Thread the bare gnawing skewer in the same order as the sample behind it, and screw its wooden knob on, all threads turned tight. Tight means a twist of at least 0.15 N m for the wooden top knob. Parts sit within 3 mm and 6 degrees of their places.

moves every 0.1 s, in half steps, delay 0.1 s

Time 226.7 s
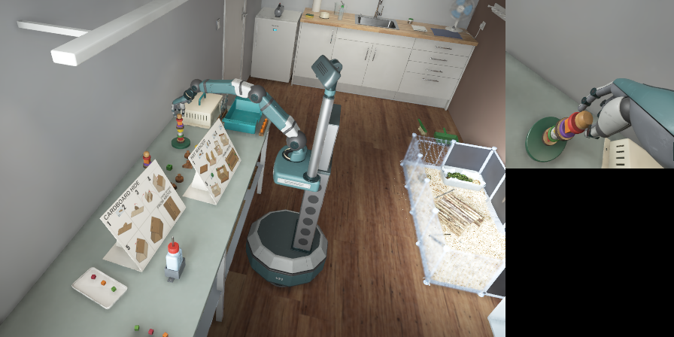C537 R405774732500600500405500531003t500534624i531560625m507544570e518715699

Rt512508499i494490497
Ri494490497
Rt513508498i494490496
Rt513510497i493490495
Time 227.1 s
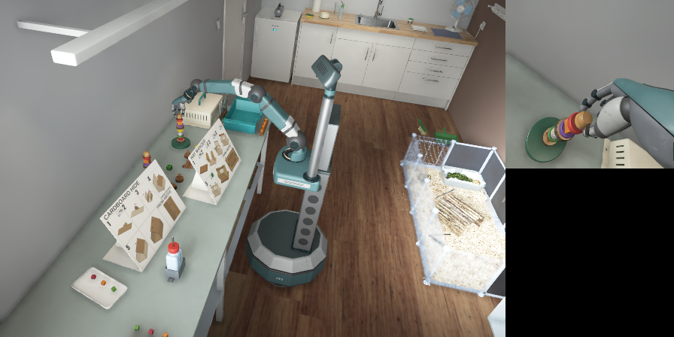C537 R405774732500600500405500531007t503531625i528561626m507544570e518715699

Rt513511497i492490495
Rt513512496
Rt512513496i494488496
Rt511514496i496487496
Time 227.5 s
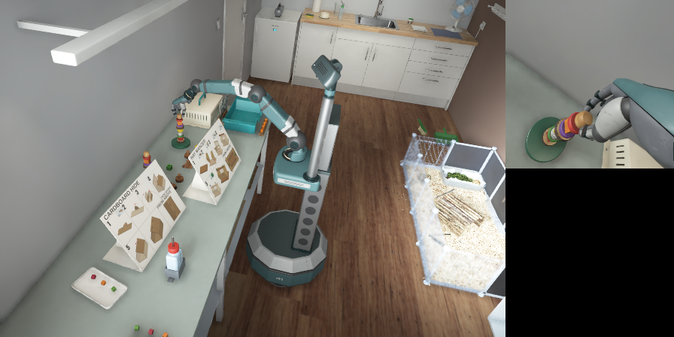C537 R405774732500600500405500531012t510527625i519565625m507544570e518715699

hold
Rt503498500i498503500
R501500498t501495499i499505500
Rt499496499i502504500
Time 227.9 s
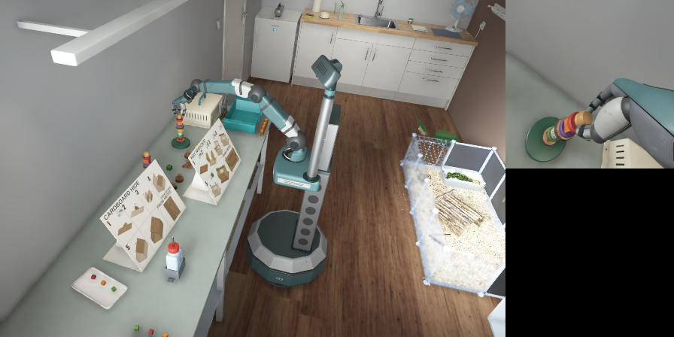C537 R405774732500600500405500531017t515525625i515569625m507544570e518715699

Rt492498500i507501500
Rt486503500i513497500
Rt484507500i514493500
Rt490509500i510492500
